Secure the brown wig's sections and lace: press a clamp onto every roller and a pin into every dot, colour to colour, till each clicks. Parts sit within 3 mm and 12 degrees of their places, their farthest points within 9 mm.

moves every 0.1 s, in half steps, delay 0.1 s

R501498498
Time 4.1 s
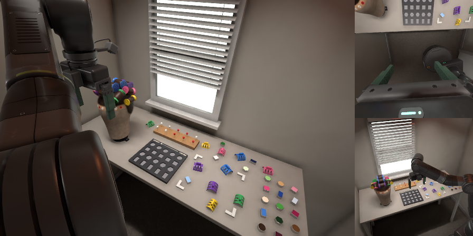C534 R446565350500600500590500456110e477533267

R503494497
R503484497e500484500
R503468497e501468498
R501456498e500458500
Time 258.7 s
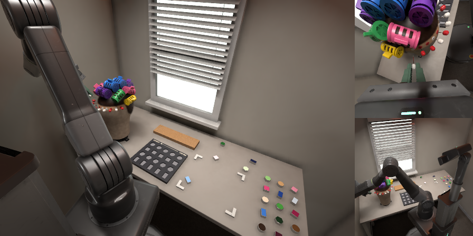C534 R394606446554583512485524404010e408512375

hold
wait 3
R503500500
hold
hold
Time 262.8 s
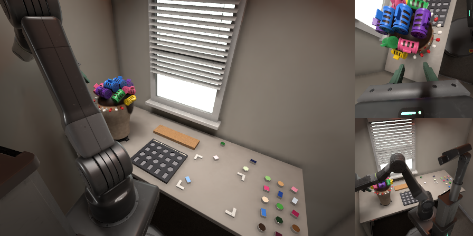C534 R391588442547587517482529406050e416504366

R474476431492500491500
R476496438491498490500
R480500455494496492500
R489494473497496497500
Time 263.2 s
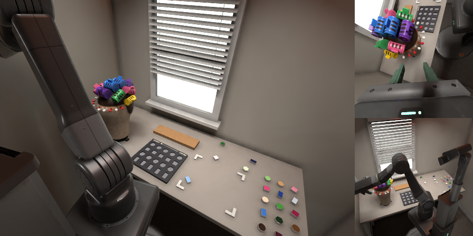C534 R385583428552584513485524404050e415502359

R496494486
hold
hold
hold
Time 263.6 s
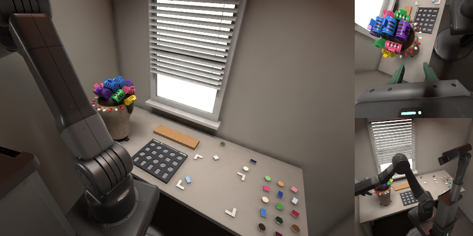C534 R384583426552584513486524404050e415502358

hold
hold
hold
hold
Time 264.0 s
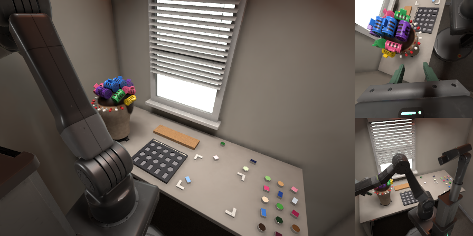C534 R384583426552584513486524404050e415502358

hold
hold
hold
hold
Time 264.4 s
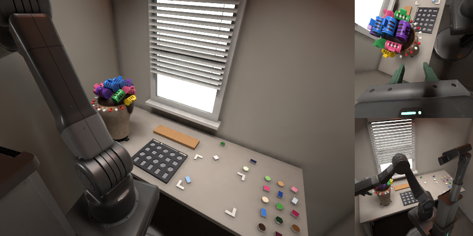C534 R384583426552584513486524404050e415502358

done
